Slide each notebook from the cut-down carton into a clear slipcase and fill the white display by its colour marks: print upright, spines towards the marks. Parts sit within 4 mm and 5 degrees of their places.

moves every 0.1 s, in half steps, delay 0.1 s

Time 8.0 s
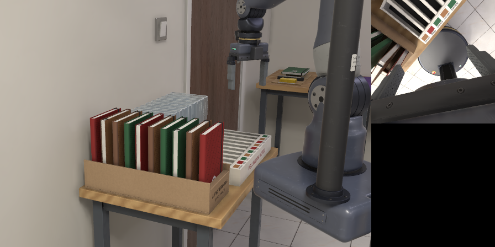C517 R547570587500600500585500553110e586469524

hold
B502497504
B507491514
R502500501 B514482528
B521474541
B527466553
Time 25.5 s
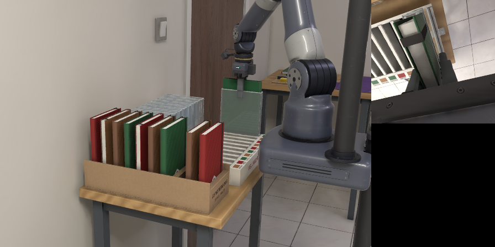C517 R554596667500600500542500591023e576477611

R500544500
R500530500
R502516499500500500505
R501506497
hold
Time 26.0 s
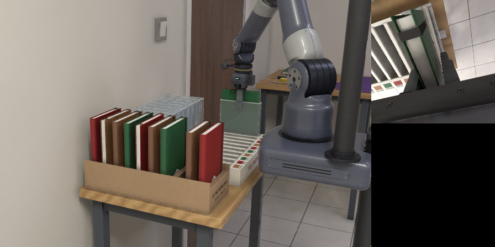C517 R554605667500600500542500591028e574481617

hold
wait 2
R500474500
R500444500
R501408497
R500392494
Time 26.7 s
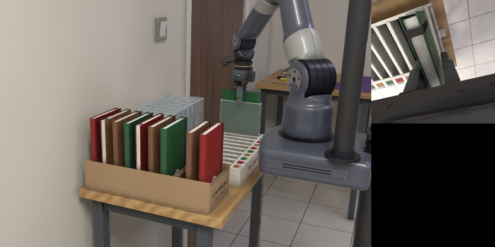C517 R554600667500600500542500591028e575479613

R492408479500506500500
R484434457500516500500
R472468425500530500500
R462492397500540500500
R458504381500546500500
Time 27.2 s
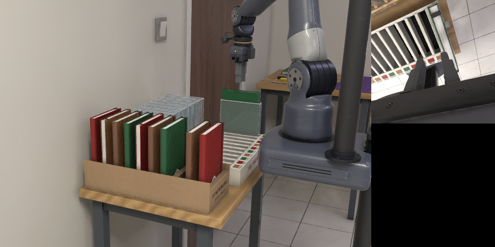C517 R550579658500600501553499585028e581472595

R457506379498546501500
R457504377498546501500
R457504377498548501500
R455506378498548501500
R454506376498548501500
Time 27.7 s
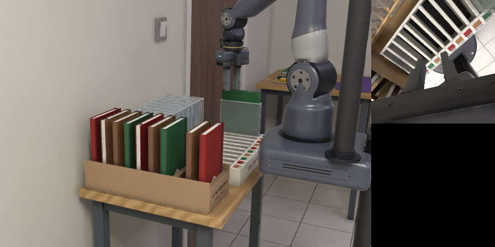C517 R538580625501600501584499555028e586469579

R455504378498548501500
R457504377499548503500
R455506378499546503500
R455506380498546501500
R453504379496548501500
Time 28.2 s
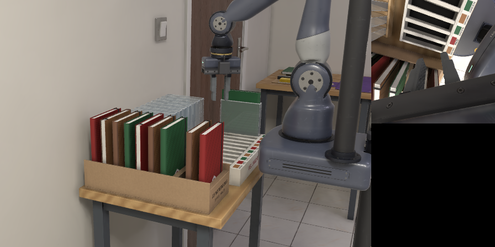C517 R526582592500600502599499513028e589469575

R453504379496548501500
R454504376498548501500
R457504384498546501500
R464504404498536501500
R472504431498526501500
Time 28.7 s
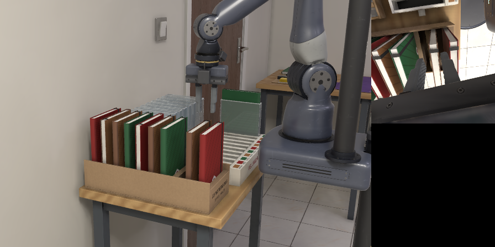C517 R513583560500600501595500470028e577470572

R486502467498514501500
R496500489
hold
hold
hold
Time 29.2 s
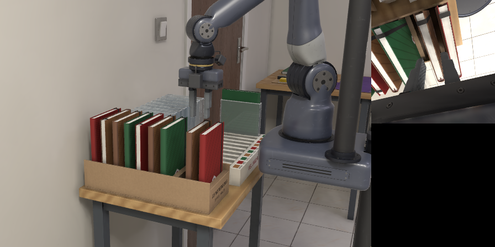C517 R510583550500600501591500458028e572471569

hold
R501500504
R500500504
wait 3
R503516503
R501536504
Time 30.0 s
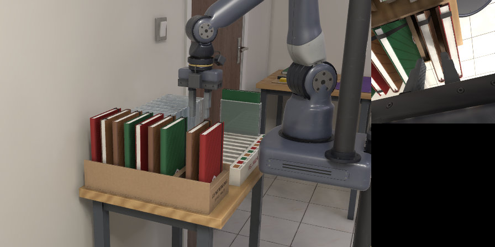C517 R509583550500600501591500458028e572471569

R501548502
R501552502
R501540502
R501526502500500500484
R503512501
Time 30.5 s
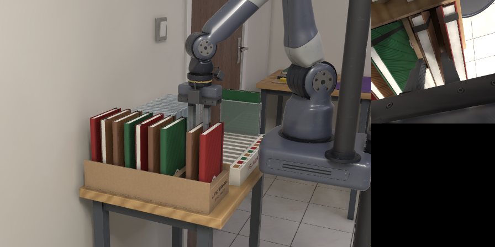C517 R509595551500600501591500458028e564473566

hold
hold
R501496502
R501480502498500501495
R501458502
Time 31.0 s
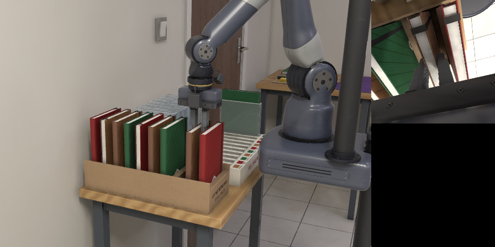C517 R510597551501600501591500458017e563474566

R503432501
R502410499
R500390500
R501380502
R503374507
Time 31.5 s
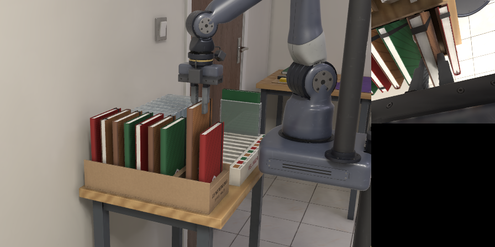C517 R510577551501600500591500458017e576470570

R505374513
R508380521
R511392530501498502500
R508418544501492502500
R502450557500484500500
